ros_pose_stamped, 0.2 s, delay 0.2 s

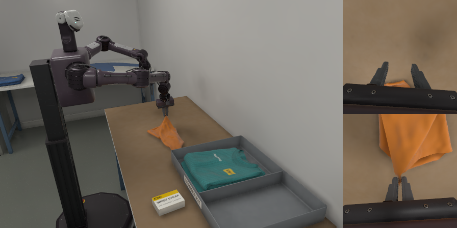R 571 56 901, 5 22 -97, -100 1 -4, 7. L 519 302 973, 0 -17 -99, 100 0 0, 49. Base. Camera 107 -1569 1645, 27 87 -40, 95 -32 -5
right_pose: {position: {x: 0.5712, y: 0.0556, z: 0.9014}, orientation: {x: -0.700, y: 0.704, z: 0.064, w: 0.096}}
right_gripper: {position: 0.0075}
left_pose: {position: {x: 0.5193, y: 0.3015, z: 0.9726}, orientation: {x: 0.706, y: 0.703, z: -0.059, w: 0.061}}
left_gripper: {position: 0.0491}
base: {forward: 0.0000, left: 0.0000, turn_left: 0.000}

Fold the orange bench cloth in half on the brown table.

right_pose: {position: {x: 0.5724, y: 0.0565, z: 0.9005}, orientation: {x: -0.700, y: 0.705, z: 0.064, w: 0.096}}
right_gripper: {position: 0.0040}
left_pose: {position: {x: 0.5194, y: 0.3015, z: 0.9726}, orientation: {x: 0.706, y: 0.703, z: -0.059, w: 0.061}}
base: {forward: 0.0000, left: 0.0001, turn_left: 0.000}
